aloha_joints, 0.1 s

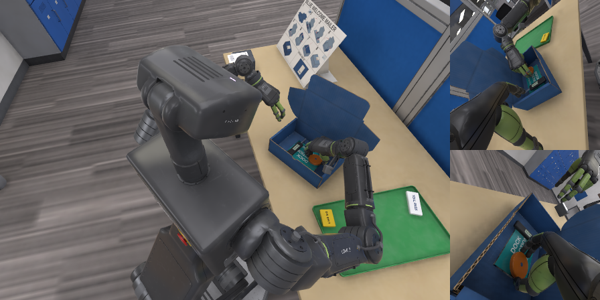R joints 47 22 -50 80 72 -67 -58, 525 -42 815, 19 3 -98, -1 100 2, 48, tips 14 13 124, 24 77 125, 7 74 125, -10 43 56, -22 42 51. L joints 43 44 -31 99 82 -81 -49, 494 203 926, 17 0 -99, -17 98 -2, 96, tips 15 12 123, 23 -106 124, 6 -106 125, -10 -40 66, -22 -39 60. Torso joints 413. Base. Camera -75 -252 1664, 34 48 -81, 75 -66 -7
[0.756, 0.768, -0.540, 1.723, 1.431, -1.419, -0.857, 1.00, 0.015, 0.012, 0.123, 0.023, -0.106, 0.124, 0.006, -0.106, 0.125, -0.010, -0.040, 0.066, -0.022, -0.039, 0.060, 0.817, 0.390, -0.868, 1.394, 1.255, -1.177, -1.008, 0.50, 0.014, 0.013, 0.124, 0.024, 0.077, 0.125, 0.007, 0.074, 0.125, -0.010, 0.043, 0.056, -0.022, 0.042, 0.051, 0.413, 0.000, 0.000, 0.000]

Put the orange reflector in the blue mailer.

[0.756, 0.767, -0.540, 1.723, 1.431, -1.419, -0.857, 1.00, 0.015, 0.013, 0.123, 0.023, -0.106, 0.124, 0.006, -0.106, 0.125, -0.010, -0.040, 0.066, -0.021, -0.039, 0.060, 0.814, 0.396, -0.866, 1.400, 1.257, -1.177, -1.009, 0.34, 0.016, 0.027, 0.123, 0.022, 0.068, 0.124, 0.007, 0.068, 0.123, -0.010, 0.042, 0.056, -0.022, 0.042, 0.051, 0.413, 0.000, 0.000, 0.000]
